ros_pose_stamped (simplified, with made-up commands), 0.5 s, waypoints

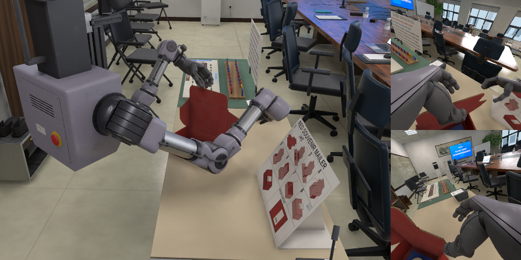R 690 -197 991, -10 76 -65, 99 11 -3, 60, tips 15 9 125, 24 84 126, 5 84 125, -14 83 122, -36 84 109. L 651 15 1096, -12 -71 -69, -99 5 13, 45, tips 15 -17 124, 23 -77 125, 5 -77 125, -13 -77 122, -34 -77 109. Base. Camera -505 -918 1664, 67 57 -47, 65 -76 1
right_pose: {position: {x: 0.6895, y: -0.1967, z: 0.9910}, orientation: {x: -0.608, y: -0.674, z: -0.271, w: 0.321}}
right_gripper: {position: 0.0602}
right_thumb: {thumb_x: 0.0148, thumb_y: 0.0087, thumb_z: 0.1245}
right_index: {index_x: 0.0238, index_y: 0.0839, index_z: 0.1256}
right_middle: {middle_x: 0.0050, middle_y: 0.0838, middle_z: 0.1253}
right_ring: {ring_x: -0.0140, ring_y: 0.0833, ring_z: 0.1218}
right_little: {little_x: -0.0359, little_y: 0.0843, little_z: 0.1094}
left_pose: {position: {x: 0.6511, y: 0.0150, z: 1.0962}, orientation: {x: 0.653, y: -0.649, z: 0.225, w: 0.319}}
left_gripper: {position: 0.0447}
left_thumb: {thumb_x: 0.0149, thumb_y: -0.0171, thumb_z: 0.1243}
left_index: {index_x: 0.0232, index_y: -0.0767, index_z: 0.1253}
left_middle: {middle_x: 0.0050, middle_y: -0.0769, middle_z: 0.1255}
left_ring: {ring_x: -0.0135, ring_y: -0.0774, ring_z: 0.1220}
left_little: {little_x: -0.0344, little_y: -0.0774, little_z: 0.1094}
base: {forward: 0.0000, left: 0.0000, turn_left: 0.000}

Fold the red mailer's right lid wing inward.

right_pose: {position: {x: 0.6899, y: -0.1999, z: 0.9490}, orientation: {x: -0.616, y: -0.665, z: -0.284, w: 0.312}}
right_gripper: {position: 0.0605}
right_thumb: {thumb_x: 0.0148, thumb_y: 0.0090, thumb_z: 0.1246}
right_index: {index_x: 0.0240, index_y: 0.0845, index_z: 0.1256}
right_middle: {middle_x: 0.0050, middle_y: 0.0843, middle_z: 0.1253}
right_ring: {ring_x: -0.0139, ring_y: 0.0841, ring_z: 0.1218}
right_little: {little_x: -0.0355, little_y: 0.0844, little_z: 0.1094}
left_pose: {position: {x: 0.6511, y: 0.0153, z: 1.0962}, orientation: {x: 0.653, y: -0.649, z: 0.225, w: 0.319}}
left_gripper: {position: 0.0450}
left_thumb: {thumb_x: 0.0150, thumb_y: -0.0166, thumb_z: 0.1244}
left_index: {index_x: 0.0233, index_y: -0.0769, index_z: 0.1253}
left_middle: {middle_x: 0.0050, middle_y: -0.0770, middle_z: 0.1255}
left_ring: {ring_x: -0.0139, ring_y: -0.0772, ring_z: 0.1220}
left_little: {little_x: -0.0344, little_y: -0.0772, little_z: 0.1094}
base: {forward: 0.0000, left: -0.0001, turn_left: 0.000}
